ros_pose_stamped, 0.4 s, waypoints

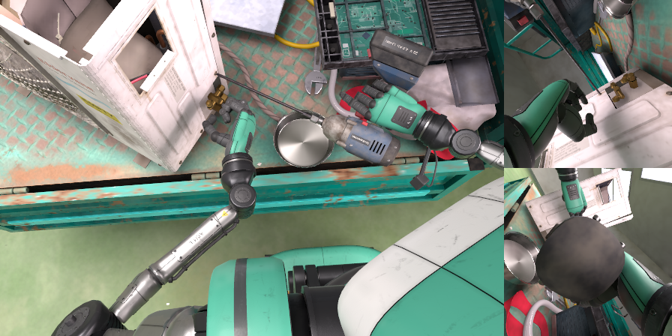R 479 -42 830, 68 35 -64, 13 81 57, 46, tips 16 4 125, 15 90 127, 6 41 76, -9 37 74, -21 36 72. L 479 265 858, 74 65 -14, -66 75 1, 10, tips 17 -29 106, 18 -65 107, 6 -43 74, -10 -40 66, -22 -39 60. Camera 112 175 1632, 29 3 -96, -7 -100 -5
right_pose: {position: {x: 0.4794, y: -0.0422, z: 0.8296}, orientation: {x: 0.170, y: 0.890, z: 0.259, w: 0.334}}
right_gripper: {position: 0.0463}
right_thumb: {thumb_x: 0.0160, thumb_y: 0.0043, thumb_z: 0.1248}
right_index: {index_x: 0.0153, index_y: 0.0898, index_z: 0.1266}
right_middle: {middle_x: 0.0062, middle_y: 0.0414, middle_z: 0.0763}
right_ring: {ring_x: -0.0094, ring_y: 0.0366, ring_z: 0.0741}
right_little: {little_x: -0.0207, little_y: 0.0357, little_z: 0.0724}
left_pose: {position: {x: 0.4787, y: 0.2652, z: 0.8580}, orientation: {x: -0.262, y: 0.710, z: 0.235, w: 0.611}}
left_gripper: {position: 0.0105}
left_thumb: {thumb_x: 0.0171, thumb_y: -0.0288, thumb_z: 0.1062}
left_index: {index_x: 0.0177, index_y: -0.0651, index_z: 0.1074}
left_middle: {middle_x: 0.0062, middle_y: -0.0434, middle_z: 0.0743}
left_ring: {ring_x: -0.0098, ring_y: -0.0400, ring_z: 0.0665}
left_little: {little_x: -0.0217, little_y: -0.0390, little_z: 0.0598}

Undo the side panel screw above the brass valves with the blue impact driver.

right_pose: {position: {x: 0.4799, y: -0.0393, z: 0.8322}, orientation: {x: 0.173, y: 0.893, z: 0.252, w: 0.332}}
right_gripper: {position: 0.0394}
right_thumb: {thumb_x: 0.0149, thumb_y: 0.0117, thumb_z: 0.1254}
right_index: {index_x: 0.0152, index_y: 0.0849, index_z: 0.1269}
right_middle: {middle_x: 0.0062, middle_y: 0.0414, middle_z: 0.0714}
right_ring: {ring_x: -0.0104, ring_y: 0.0403, ring_z: 0.0659}
right_little: {little_x: -0.0204, little_y: 0.0388, little_z: 0.0599}
left_pose: {position: {x: 0.4782, y: 0.2669, z: 0.8578}, orientation: {x: -0.263, y: 0.710, z: 0.234, w: 0.611}}
left_thumb: {thumb_x: 0.0171, thumb_y: -0.0287, thumb_z: 0.1062}
left_index: {index_x: 0.0171, index_y: -0.0656, index_z: 0.1079}
left_middle: {middle_x: 0.0062, middle_y: -0.0438, middle_z: 0.0747}
left_ring: {ring_x: -0.0098, ring_y: -0.0400, ring_z: 0.0660}
left_little: {little_x: -0.0210, little_y: -0.0390, little_z: 0.0597}
